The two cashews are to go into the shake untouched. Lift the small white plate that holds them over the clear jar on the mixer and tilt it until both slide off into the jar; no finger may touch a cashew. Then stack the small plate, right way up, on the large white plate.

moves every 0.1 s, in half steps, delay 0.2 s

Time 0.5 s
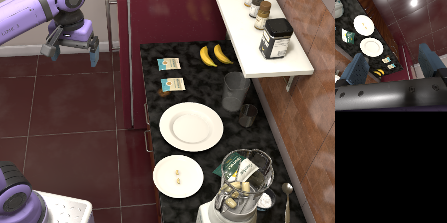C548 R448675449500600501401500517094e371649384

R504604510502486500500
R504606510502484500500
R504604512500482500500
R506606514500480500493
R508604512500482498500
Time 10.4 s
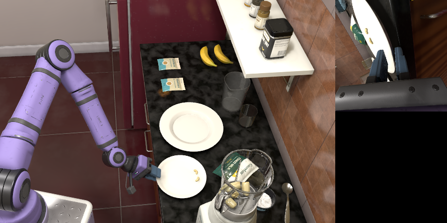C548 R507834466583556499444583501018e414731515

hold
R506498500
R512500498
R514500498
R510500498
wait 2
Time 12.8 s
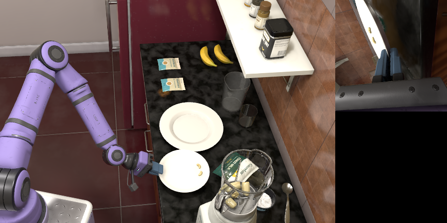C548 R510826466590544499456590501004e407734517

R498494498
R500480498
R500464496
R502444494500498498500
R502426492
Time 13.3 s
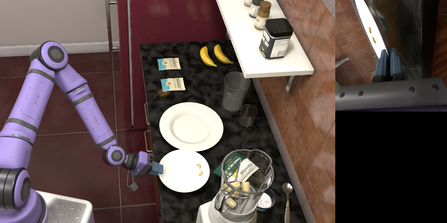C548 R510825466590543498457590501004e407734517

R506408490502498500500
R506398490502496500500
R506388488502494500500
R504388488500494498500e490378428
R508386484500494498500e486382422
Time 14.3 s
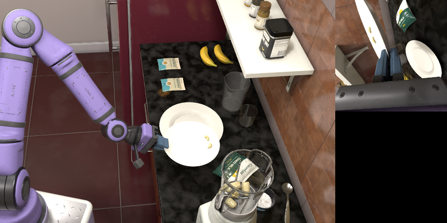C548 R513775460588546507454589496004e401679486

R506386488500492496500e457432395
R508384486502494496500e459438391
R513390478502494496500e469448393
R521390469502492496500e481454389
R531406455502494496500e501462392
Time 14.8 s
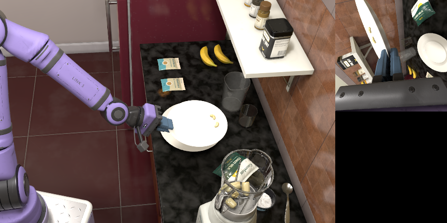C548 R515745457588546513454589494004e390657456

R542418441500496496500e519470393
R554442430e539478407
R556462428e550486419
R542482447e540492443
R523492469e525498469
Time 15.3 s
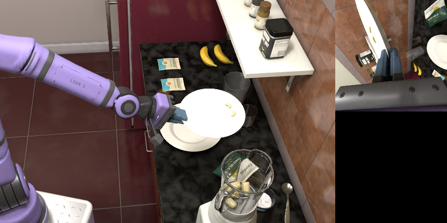C548 R525723444587546517455589491004e392647425

R511498482e518500483
R511498482e516500486
R513498480502498498500e516500490
R513498480e516500496
R513498480e514502502
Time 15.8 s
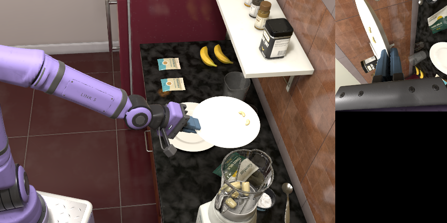C548 R533721435587546517455589492004e400646414

R513500482
R510500486
hold
hold
hold
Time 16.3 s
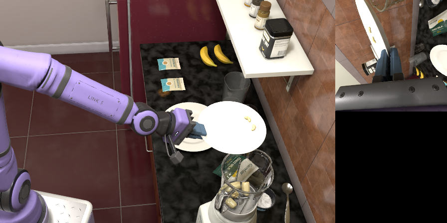C548 R536722430587545518455589492004e403646414

R500492496506500500500
R500488496512500502500
R500484492518500501500
R500482492524500501500
R500482490524500501500
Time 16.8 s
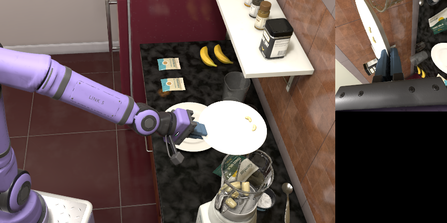C548 R537721430587546520454589495004e404646412

R500484492522500501500
R502486492520500503500
R502486490520500503500
R502486490520502501500
R500486490518502499500
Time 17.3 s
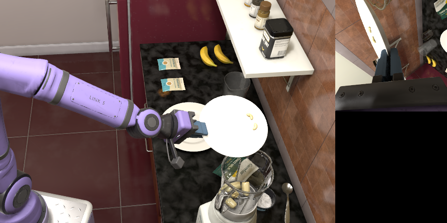C548 R537717429585544529451586512004e403646408

R500486492518500501500
R500484490520500501500
R500486490520500501500
R500486490520500501500
R500484490520500501500
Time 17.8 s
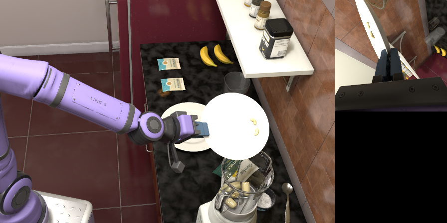C548 R537715427584541536448581527004e403646408

R500482490518500501500
R500482488518500501500
R500482488520500501500
R500482488520500501500
R502480486522500501500
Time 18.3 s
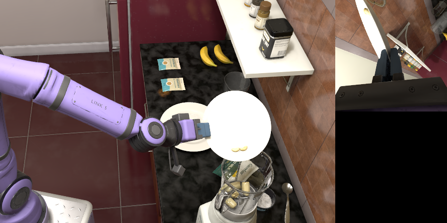C548 R538712424582537543445573541004e404646408

R502478484524502503500
R501478480528502503500
R501476476532500503500
R503476474534500505500
R503478472536500505500
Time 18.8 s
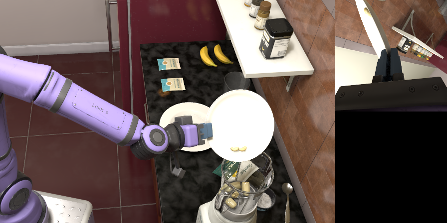C548 R538707421581531550443560556004e406646409

R503478472536500505500
R503480470536500505500
R503482468536500505500
R505484466536502505500
R505486468536502505500e535510521
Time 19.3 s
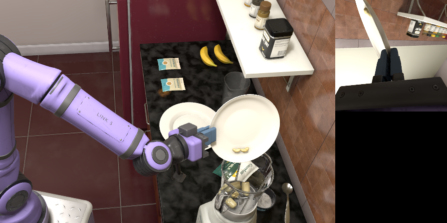C548 R540702414579518559439536571004e412647413

R505488468536500505500
R503492468534500505500
R503492468530500505500
R501494474526500503500
R501496482520500501500
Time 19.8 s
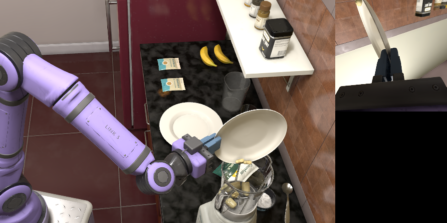C548 R541700405579503562438507578004e421650418

R500496486514500502500
R498496492506500500500
hold
hold
hold
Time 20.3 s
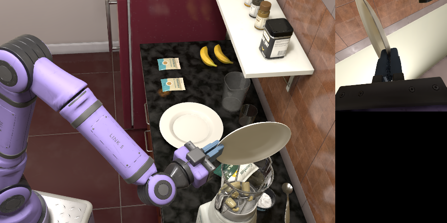C548 R542699401579496562438492578004e426651418

hold
R496494498
hold
hold
hold
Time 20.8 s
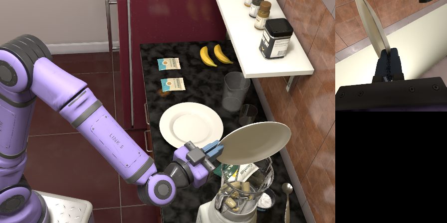C548 R542699401579496562438492578004e426651418

R490496514
R481496533500500496500
R471494553494500496500
R464494569488498494500
R456494585480496491500
R453494595472494489500
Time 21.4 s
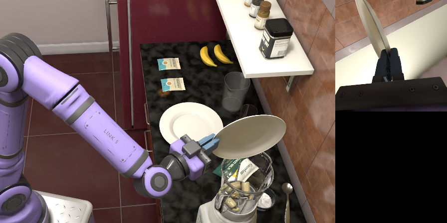C548 R539699408579497561438494579004e419649416

R451498597466494489500
R453506599466496489500
R457518599466496489500
R461532597466494491500
R467546591466494491500
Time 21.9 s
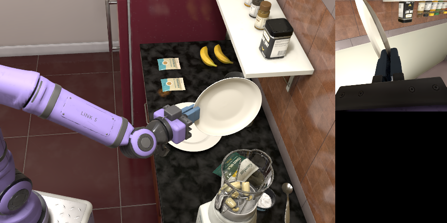C548 R528700434577509563436519575004e399645401

R474558585468494489500
R482568579468494489500
R488576570466496489500
R492584562466496489500
R496590558466494491500
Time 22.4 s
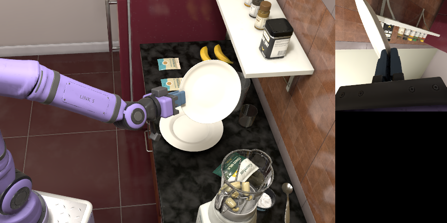C548 R521715459575525561436546561004e400645405

R498592556466494491500
R498590554466496489500
R498590554466496489500
R498588554468496491500e523538619
R498590556468496491500e514548628
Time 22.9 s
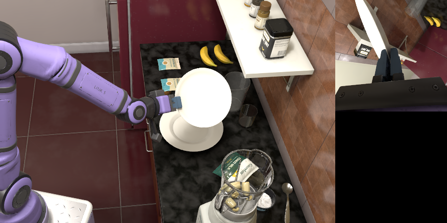C548 R521740476575539553438568539004e411649429

R498590556466496489500e506558634
R498588554466496489500e498568632
R498586554466496489500e490576630
R498588556466494489500e482588631
R498588556468494491500e476598627
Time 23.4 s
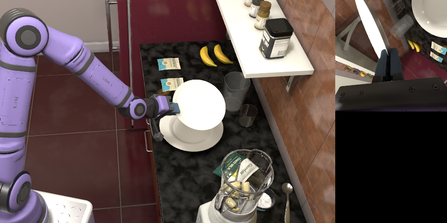C548 R521765491577549542442581512004e415663462

R498590558470496491500e473606619
R500588556476498491500e473608605
R498588558486498494500e481606589
R498588556e488602574
R497588552500500498500e492598562
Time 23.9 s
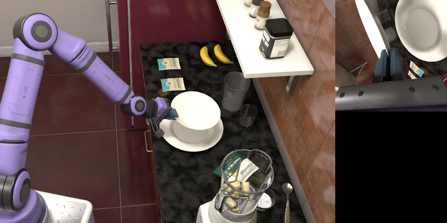C548 R521791508579554529448584485004e410689494

R497590548e494600556
R497580534e497588544
R497574522e499578534
R498550508e501556524
R498532502e498538514
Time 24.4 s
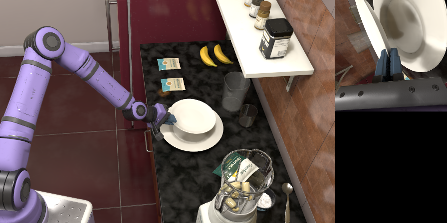C548 R521816522579555528448584483004e409715510

R498512498500500498500e496522508
Re496510504
R498494498
hold
hold
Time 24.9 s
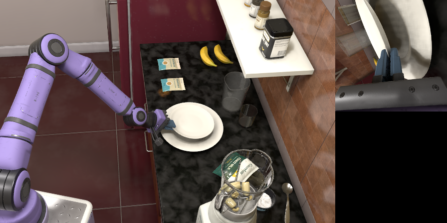C548 R521824523579555528448583482004e409723513

hold
R500496498
R502494498
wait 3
R498504498
R498514498
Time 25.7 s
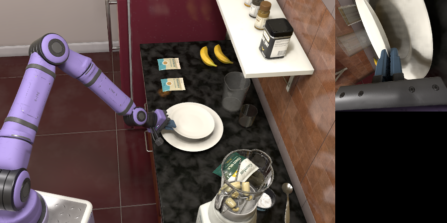C548 R522824523579555528448583482004e410722513

R500520498
R500520498
R498514498
R498508498
hold
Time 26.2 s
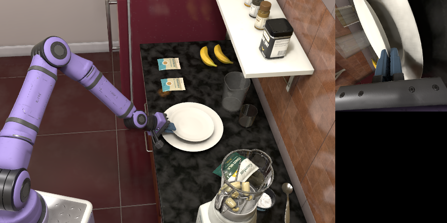C548 R522829523579555528448583482004e411727515

hold
hold
R500498500500500502510
R500498500500500502507
R498498498500500500500
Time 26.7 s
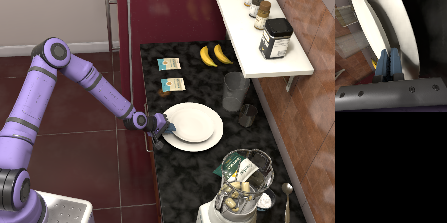C548 R522830523579555528448584482004e410729515

hold
hold
R492494496
R484490492
R480488491
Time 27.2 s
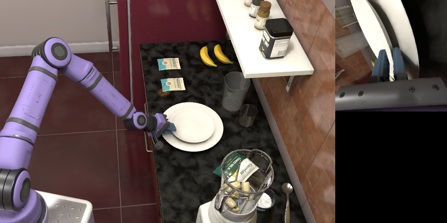C548 R522830523579555528448583482011e411728515

R478490491
R474490489
R466484487
R454466483
R443450480500500500539
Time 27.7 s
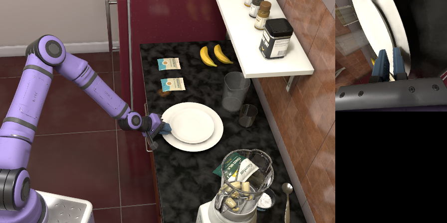C548 R515828521579555528448583482011e406726515

R437442480
R443444480500500500540
R456454483500500500540
R470468487500500500532
R486484492
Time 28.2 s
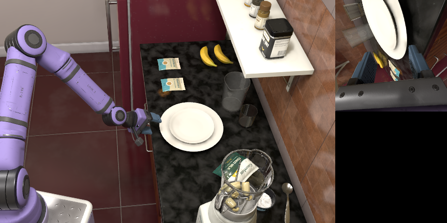C548 R501815516579555528448583482073e393713511

hold
hold
hold
hold
hold
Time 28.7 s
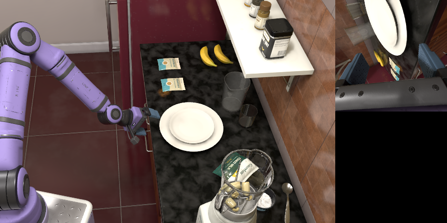C548 R498813515579555528448583482094e389709509

hold
hold
hold
hold
hold
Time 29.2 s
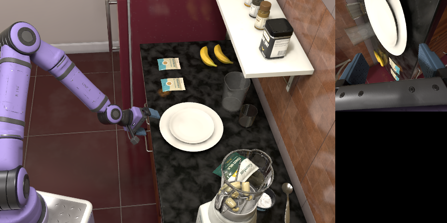C548 R498813515579555528448583482094e389709509

done
